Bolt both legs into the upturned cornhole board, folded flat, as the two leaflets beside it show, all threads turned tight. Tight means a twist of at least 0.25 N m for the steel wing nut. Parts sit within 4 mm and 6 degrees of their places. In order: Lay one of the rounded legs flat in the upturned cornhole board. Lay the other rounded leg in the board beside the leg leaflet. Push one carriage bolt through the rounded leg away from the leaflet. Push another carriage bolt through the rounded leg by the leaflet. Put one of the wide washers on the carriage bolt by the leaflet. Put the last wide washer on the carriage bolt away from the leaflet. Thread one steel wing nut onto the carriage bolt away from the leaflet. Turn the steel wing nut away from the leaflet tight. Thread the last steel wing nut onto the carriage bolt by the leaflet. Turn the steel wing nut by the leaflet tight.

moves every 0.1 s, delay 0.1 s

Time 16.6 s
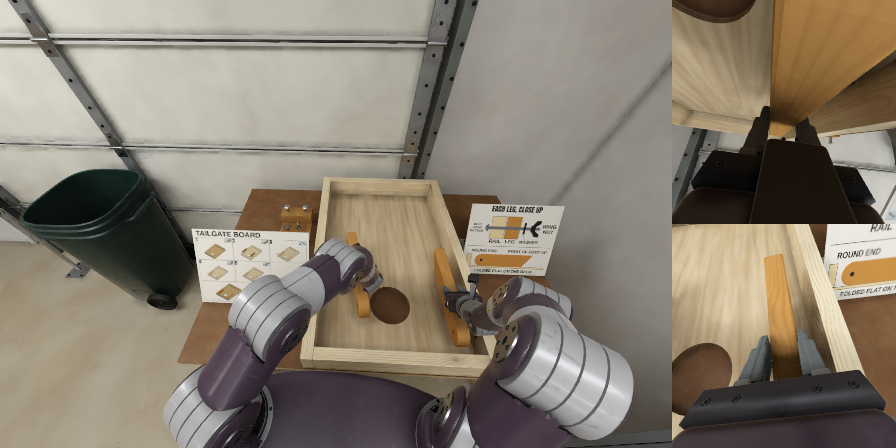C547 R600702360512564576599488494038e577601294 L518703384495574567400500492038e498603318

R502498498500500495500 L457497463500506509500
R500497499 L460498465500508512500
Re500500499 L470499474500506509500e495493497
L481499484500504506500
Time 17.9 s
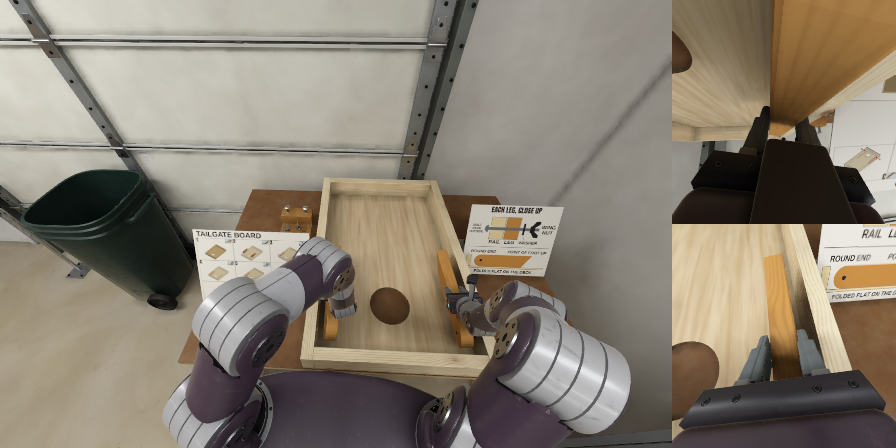C547 R604705360516564576598483494038e578605294 L497704367491573568402483505038e491595312

R511508497
R508506497
R504504497
R501502498
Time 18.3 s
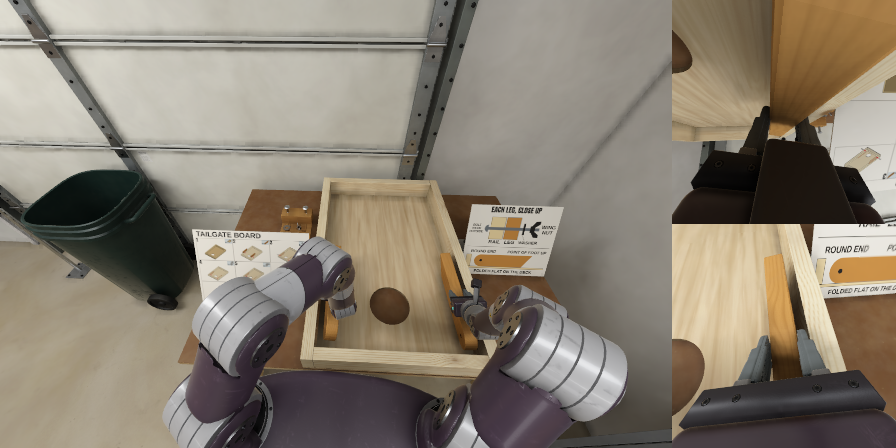C547 R608709360516564575598483494038e580609294 L497704367491573568402483505038e491595312

R500500499500500500500
hold
hold
hold
hold
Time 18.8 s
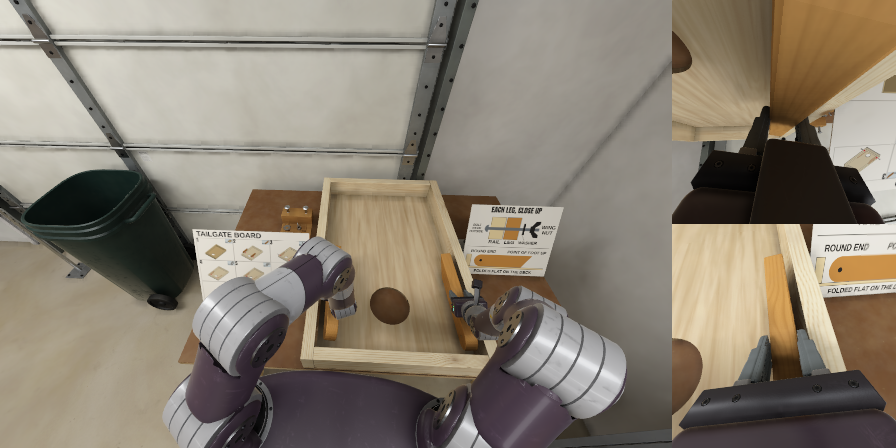C547 R608709360515564576598483494038e581609294 L497704367491573568402483505038e491595312

L497500499
L495503499501500501500
L492507498
L490510498501500501500
R499499499 L490510498
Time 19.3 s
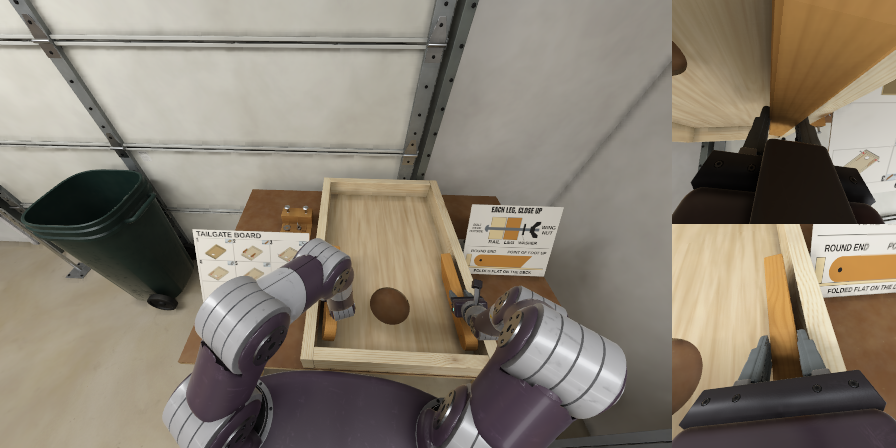C547 R608709360515564576598483494038e581609294 L495707367490572568402482505038e490599313

L492508498
L495505498
L497502499
L497501498
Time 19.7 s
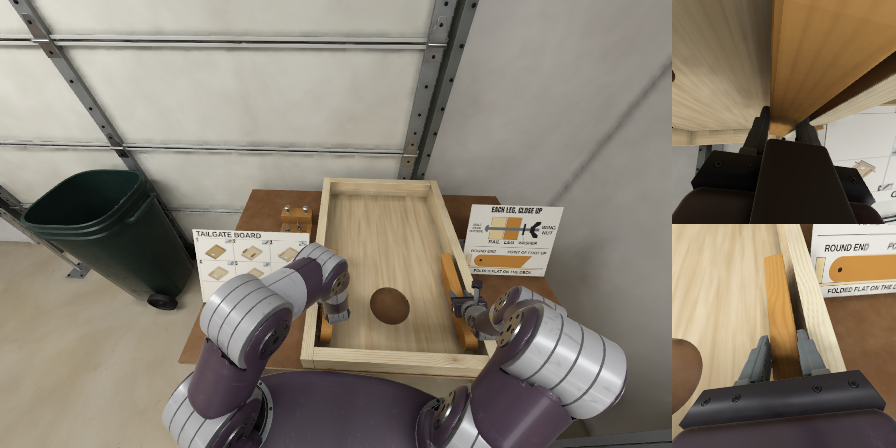C547 R608709360515564576598483494038e581609294 L493711367490572568402481505038e490602314

hold
L498501498
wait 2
R499498499 L499498499500500500500
hold
